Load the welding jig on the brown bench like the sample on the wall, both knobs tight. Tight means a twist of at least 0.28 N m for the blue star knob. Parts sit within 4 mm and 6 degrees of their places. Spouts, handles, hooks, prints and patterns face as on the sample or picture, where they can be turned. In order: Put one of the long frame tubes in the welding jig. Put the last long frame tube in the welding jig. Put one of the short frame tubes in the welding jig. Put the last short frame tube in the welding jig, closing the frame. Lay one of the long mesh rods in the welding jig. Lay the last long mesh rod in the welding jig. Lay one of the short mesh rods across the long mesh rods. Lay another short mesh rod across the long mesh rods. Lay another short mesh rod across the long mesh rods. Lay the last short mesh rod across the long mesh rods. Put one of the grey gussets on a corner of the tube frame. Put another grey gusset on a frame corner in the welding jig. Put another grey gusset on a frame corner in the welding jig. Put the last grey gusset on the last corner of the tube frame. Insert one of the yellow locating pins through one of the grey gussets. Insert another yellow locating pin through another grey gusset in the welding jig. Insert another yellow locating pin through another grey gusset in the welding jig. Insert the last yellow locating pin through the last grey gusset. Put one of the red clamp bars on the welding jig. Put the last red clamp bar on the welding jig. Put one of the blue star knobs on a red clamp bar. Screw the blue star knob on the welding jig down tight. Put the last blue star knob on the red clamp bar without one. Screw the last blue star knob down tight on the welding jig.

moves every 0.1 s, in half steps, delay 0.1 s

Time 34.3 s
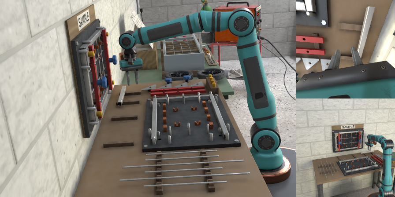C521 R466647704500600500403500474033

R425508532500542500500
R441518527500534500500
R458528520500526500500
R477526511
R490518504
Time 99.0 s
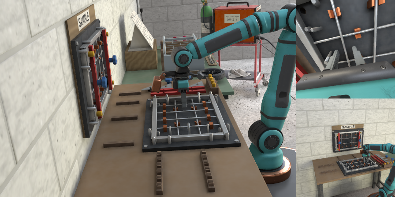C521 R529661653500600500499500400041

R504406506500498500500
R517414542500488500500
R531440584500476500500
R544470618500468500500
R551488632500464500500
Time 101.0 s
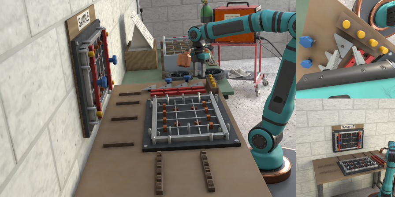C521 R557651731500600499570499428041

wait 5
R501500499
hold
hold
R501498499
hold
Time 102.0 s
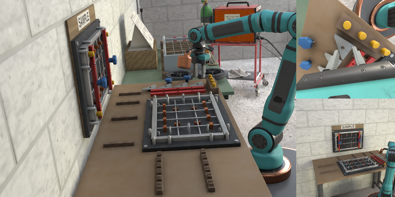C521 R558653731500600500570500429041

R501498499
hold
R501498499500500500536
hold
hold
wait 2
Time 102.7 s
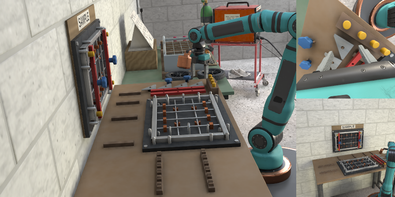C521 R557652731500600500570500429077

hold
R503508500
R501522499
R501540499
R501554499
R501554499
R503542500
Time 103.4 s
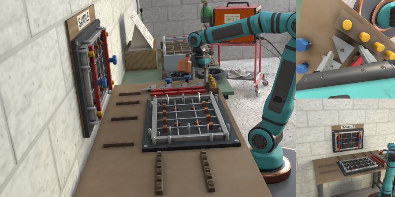C521 R557659731500600500570499429077

R501522499
hold
R501502499
hold
hold
R501498501500500500460
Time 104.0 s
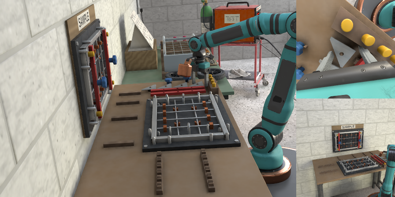C521 R558664731500600500570500429077

R503498500500500500460
R503498500500500500460
R501498499500500500490
R501498499500500500490
R500498500500500500490
hold
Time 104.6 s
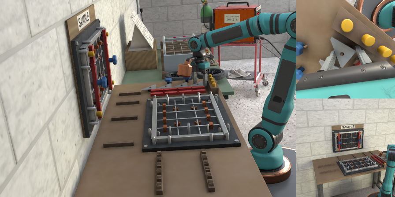C521 R558664731500600500570499429061

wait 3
R501484499
R501466496
R503442480
R504428459
R505434424
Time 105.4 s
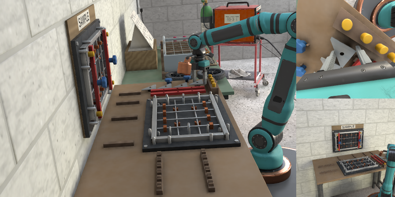C521 R557660731500600500570499429061

R504452392
R506476368
R504490359
R505496354
R505498357
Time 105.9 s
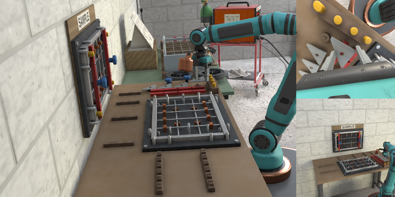C521 R558651710501600501570500429061

R506498360
R506498363
R504500367
R504500370
R504500373
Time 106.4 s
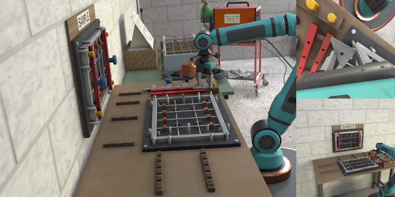C521 R559651682500600501570500429061

R504500373
R504500373
R503500371
R503500368
R504500364
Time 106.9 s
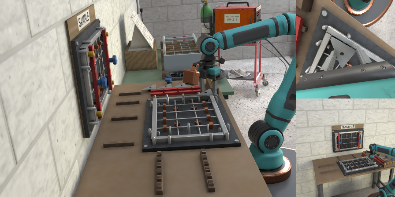C521 R559651656500600501570500429061

R504500359
R504498356
R504498353
R504500353
R504500353
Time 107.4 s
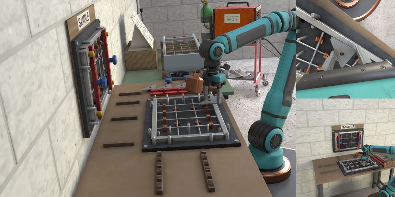C521 R560651628500600501570500429061

R504500353
R506500351
R506500351
R504500353
R504502359
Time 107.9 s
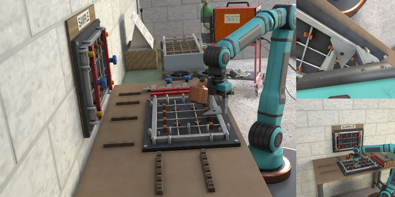C521 R561651598500600500570500429061

R504504367
R505510392
R505518421
R502518455499502501500
R503514480
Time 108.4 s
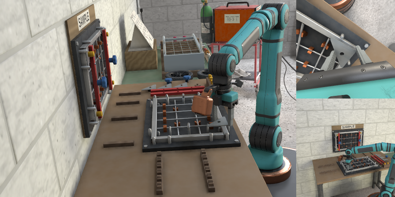C521 R561652573500600500570500429061

hold
R503502500500500500500
R501500501
hold
hold
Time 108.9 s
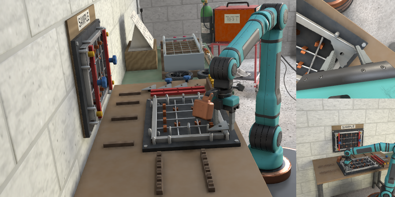C521 R561655570500600500569500428061

hold
hold
hold
R501496504
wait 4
R501504501
R501510501
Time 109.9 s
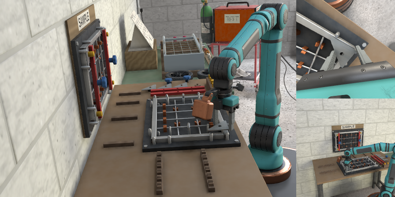C521 R561654571500600500570500428061

R503518503
R503520503
R503516503
R501510501
hold
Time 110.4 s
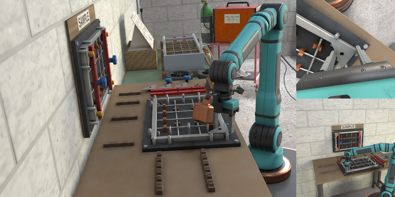C521 R561658571500600500570500428061

hold
hold
R501500501500500500516
hold
hold
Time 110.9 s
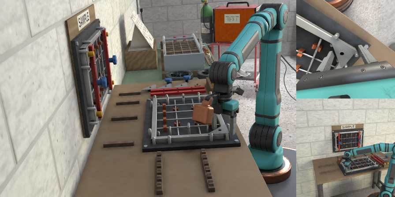C521 R561659571500600500570500428077

hold
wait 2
R503484500
R503468503
R502446510
R498434525
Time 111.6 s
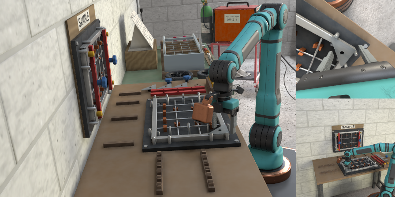C521 R561657571500600500570500428077

R491442561
R485462599
R481482629
R480492642
R477498645
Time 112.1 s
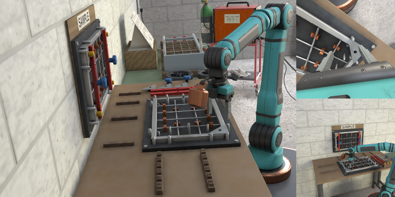C521 R558648587501600500570499428077

R477498645
R476498646
R477498647
R477498647
R477500647
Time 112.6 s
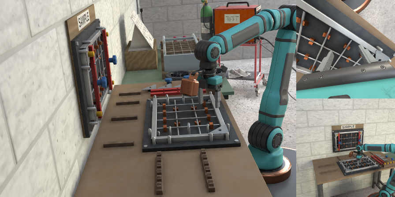C521 R553648616501600499570499428077

R476500646
R476500646
R477498645
R477498645
R476498646
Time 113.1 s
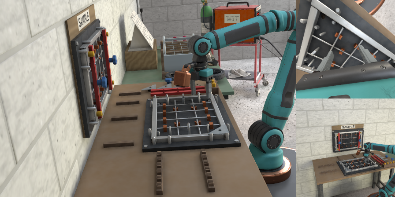C521 R548648646501600499570499428077

R476500646
R476500649
R477498647
R476498649
R476498646
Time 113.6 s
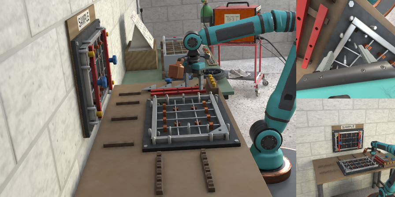C521 R543648676500600499570499428077

R474500648
R474500648
R476500649
R477500647
R478502643
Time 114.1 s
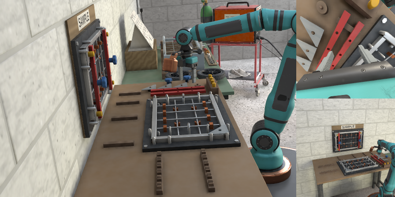C521 R538648705500600499570499428077

R478506635
R482516611
R487522582
R492524548
R496518521
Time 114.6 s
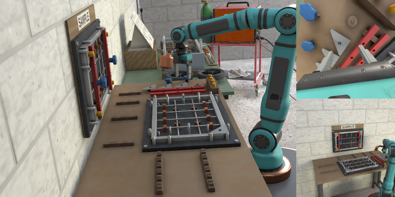C521 R534650728500600499569499428077

hold
hold
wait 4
R503498497
hold
hold
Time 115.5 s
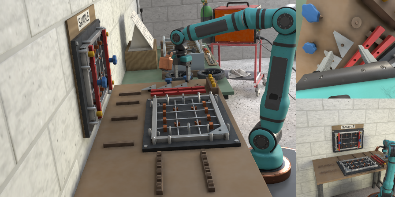C521 R534652730500600500570500428077

R501514496
R501532496
R501552496
R503558497
R501548499
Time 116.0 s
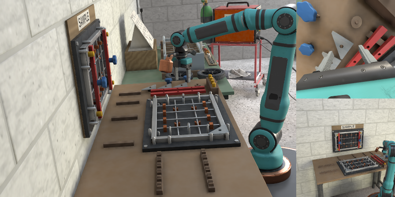C521 R534657729500600500570500428077

R501532499
R501514499
R503506500
hold
hold
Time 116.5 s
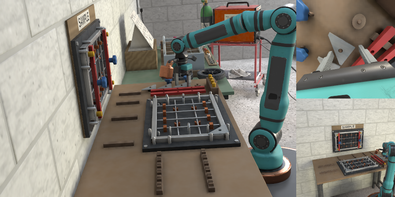C521 R534664729500600500570500428077

hold
R501498499500500500460
R501498499500500500460
R501498499500500500460
R501498499500500500460
R501498499500500500490
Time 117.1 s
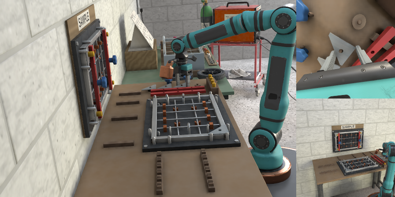C521 R534664729500600500569500428061

R501498499500500500490
R501498499500500500490
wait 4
R501480499
R500460497
R497430480501504501500
R492412459500512500500
R484416424500522500500
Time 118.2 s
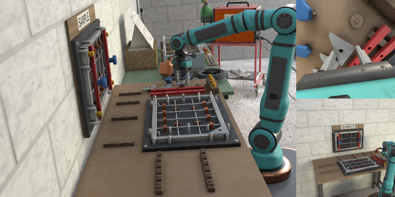C521 R533657728500600500569500427061

R476436393500530500500
R471464372499536502500
R468482360499538502500
R467492356499540502500
R468498355499540502500
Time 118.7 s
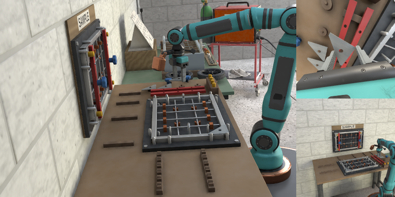C521 R528647706500600500551500414061

R467500356499542502500
R467500356497542501500
R467500355497542501500
R467500356497540501500
R467498356498540501500
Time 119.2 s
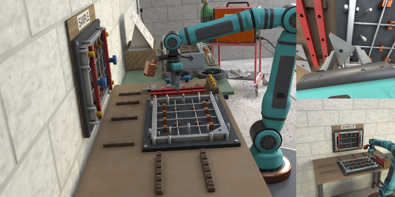C521 R521647676500600500524500403061

R467498356498540500500
R468498355498542500500
R468500354498542500500
R468498355498542502500
R467500355498540500500
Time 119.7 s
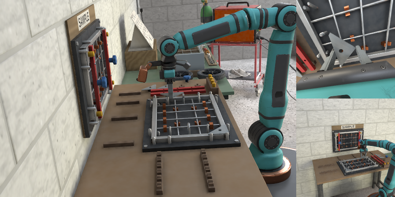C521 R514647647500600500495500400061

R466500356500540500500
R466500355500540500500
R467498356498540500500
R467498356498542501500
R467498357498542501500
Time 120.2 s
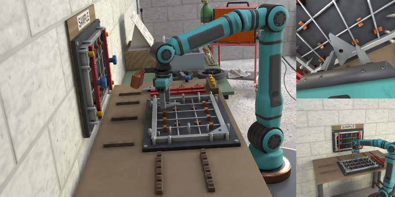C521 R507647618500600501467500406061

R466500357498542501500
R467500357498540501500
R468502359498540501500
R468506363499538498500
R470514372499536498500
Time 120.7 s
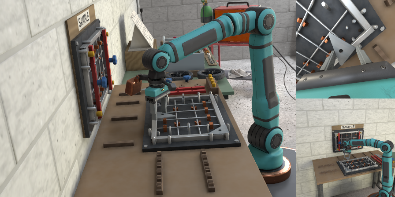C521 R500647588499600500441500419061

R477528402499528498500
R485536434498520501500
R494532467
R500522489
R501510499
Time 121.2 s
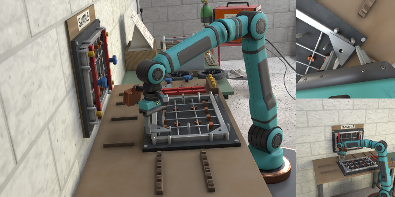C521 R496653571500600500428500430061

hold
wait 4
R503496503
R501496504
hold
hold
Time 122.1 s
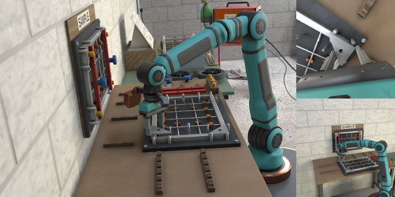C521 R496655571500600500428500430061

R503496503
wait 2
R504502501
R504510501499502499500
R504516501
R503520503
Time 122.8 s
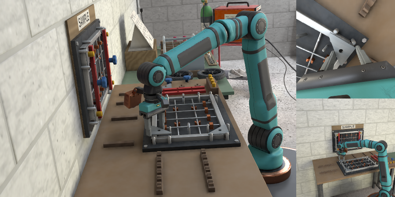C521 R496656572500600500428500431061

R501516501500500500500
R501512501
hold
hold
hold
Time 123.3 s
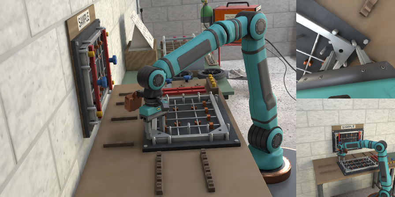C521 R496659572500600499428500431061

R501498501501500499516
hold
hold
hold
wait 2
R503484503
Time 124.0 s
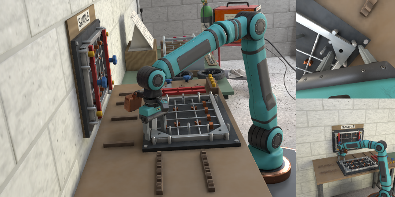C521 R496659572501600500428501431077

R503468503
R503446511499498501500
R505434527499494501500
R510444562500482500500
R512460599500472500500
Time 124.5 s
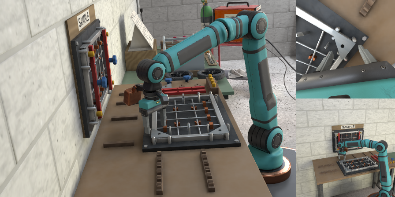C521 R496651574500600500429500429077

R517482629500464500500
R517492643500460500500
R520496646500460500500
R518498647501460502500
R518498647501460502500
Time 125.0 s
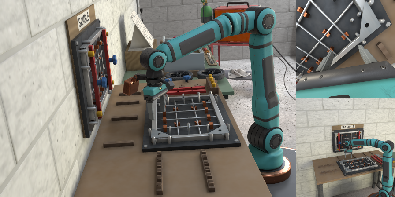C521 R499648600501600499450500414077

R519496647501458502500
R519496646501458502500
R519496648500458500500
R520498647502460499500
R518498646502460499500
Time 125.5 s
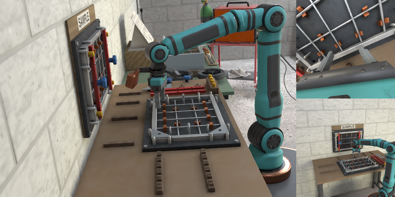C521 R502648630500600499477499403077

R518498647502460502500
R518496647502460502500
R517498647502460502500
R518498645502458500500
R518498647502458500500
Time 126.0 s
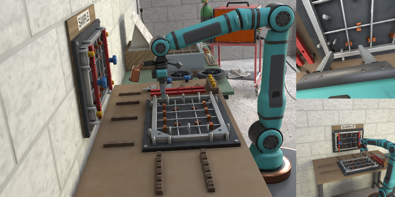C521 R506648659500600499506499400077

R518498646502458500500
R519498646502460500500
R518498647502460500500
R518498648500460500500
R516496647500460500500
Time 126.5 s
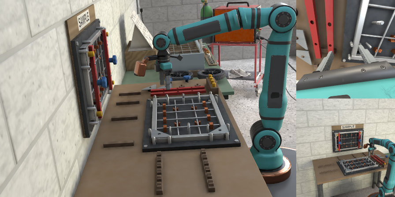C521 R509648689500600500535500406077

R517498647502460501500
R515498646503460499500
R516502643503460499500
R516504634503462499500
R513514610502468501500
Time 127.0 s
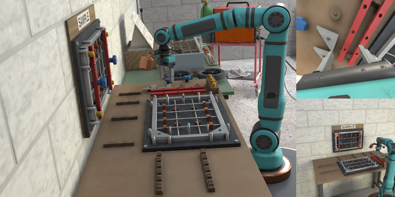C521 R512648719500600499560499420077

R511520580502478501500
R505522546503488500500
R502518521501494499500
hold
hold
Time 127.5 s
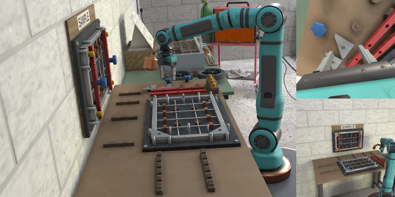C521 R514652732500600500570500428077

R501498499
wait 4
R501498496
hold
R501498496
hold
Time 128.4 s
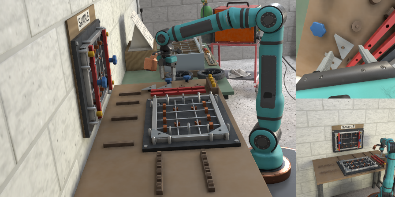C521 R514652732500600500570500428077

hold
R503514497
R503530497
R503550497
R501558499
R501550499
